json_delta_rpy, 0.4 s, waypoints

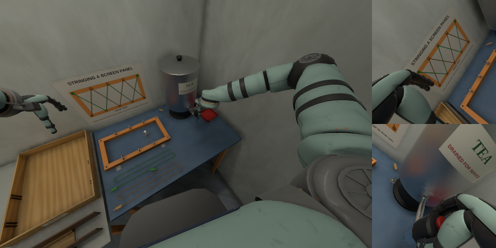R 536 -239 163, 1 0 -100, 100 -10 1, 36, tips 13 15 104, 20 62 105, 6 63 105. L 469 291 356, 0 0 -100, -100 0 0, 81, tips 13 10 103, 18 -89 104, 3 -90 105. Head -17 49. Camera 93 -23 669, 59 -20 -79, -30 -95 2

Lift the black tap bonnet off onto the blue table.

{"right": {"position": {"x": -12.9, "y": 7.6, "z": 38.1}, "rotation": {"roll": 0.1, "pitch": 0.1, "yaw": -3.4}, "grip": 0.25, "thumb": {"thumb_x": 0.9, "thumb_y": 18.3, "thumb_z": -4.0}, "index": {"index_x": -1.3, "index_y": -9.7, "index_z": -1.2}, "middle": {"middle_x": -0.2, "middle_y": -9.0, "middle_z": -2.4}}, "left": {"position": {"x": -0.4, "y": -0.3, "z": 0.3}}}
